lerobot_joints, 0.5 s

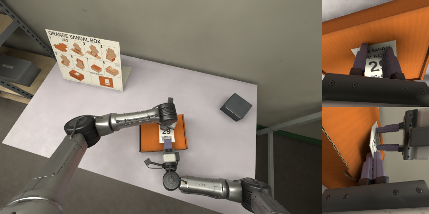R joints 7 25 -83 111 -67 -79 0, 301 -33 102, 97 6 -23, 23 1 97, 0. L joints 47 13 -83 97 49 -91 59, 391 -28 100, -1 0 -100, -37 -93 0, 30. Torso joints 479. Base. Head 0 69. Camera 216 0 802, 36 0 -93, 0 -100 0
{"right_j1.pos": 7.3, "right_j2.pos": 24.9, "right_j3.pos": -83.0, "right_j4.pos": 111.3, "right_j5.pos": -66.9, "right_j6.pos": -79.5, "right_j7.pos": 0.3, "right_grip.pos": 0, "left_j1.pos": 47.5, "left_j2.pos": 13.3, "left_j3.pos": -83.0, "left_j4.pos": 97.0, "left_j5.pos": 49.0, "left_j6.pos": -91.1, "left_j7.pos": 59.0, "left_grip.pos": 32, "t1.pos": 478.8, "forward.pos": 0.0, "left.pos": 0.0, "turn_left.pos": 0.0, "pan.pos": 0.0, "tilt.pos": 68.7}

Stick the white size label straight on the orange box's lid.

{"right_j1.pos": 7.2, "right_j2.pos": 25.0, "right_j3.pos": -83.0, "right_j4.pos": 112.0, "right_j5.pos": -66.9, "right_j6.pos": -79.7, "right_j7.pos": -0.3, "right_grip.pos": 13, "left_j1.pos": 47.1, "left_j2.pos": 13.3, "left_j3.pos": -83.4, "left_j4.pos": 96.7, "left_j5.pos": 48.4, "left_j6.pos": -90.7, "left_j7.pos": 59.1, "left_grip.pos": 32, "t1.pos": 478.1, "forward.pos": 0.0, "left.pos": 0.0, "turn_left.pos": 0.0, "pan.pos": -0.1, "tilt.pos": 68.7}
